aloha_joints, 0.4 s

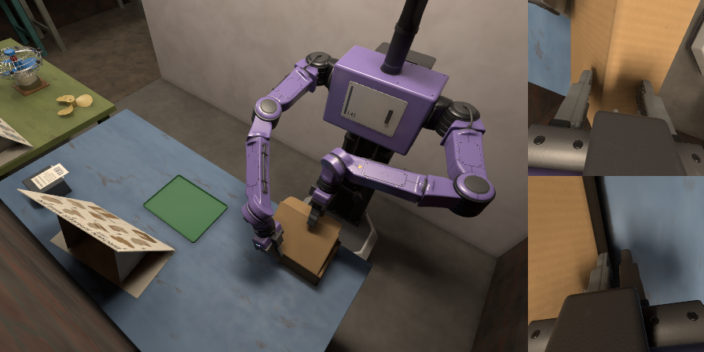R joints 84 12 73 48 -42 -71 -43, 632 -33 78, 0 37 -93, 100 1 1, 13. L joints 88 25 87 105 -77 -102 23, 492 21 183, 29 0 -96, -96 0 -29, 54. Torso joints 775. Base. Camera 1029 174 1017, -53 -36 -77, -58 82 2
[1.540, 0.445, 1.525, 1.836, -1.352, -1.775, 0.399, 0.58, 1.461, 0.201, 1.272, 0.839, -0.741, -1.236, -0.747, 0.14, 0.775, 0.000, 0.000, 0.000]

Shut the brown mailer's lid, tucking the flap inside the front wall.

[1.487, 0.465, 1.414, 1.999, -1.794, -1.736, 0.602, 0.47, 1.447, 0.205, 1.307, 0.839, -0.769, -1.254, -0.735, 0.15, 0.773, 0.000, 0.000, 0.000]
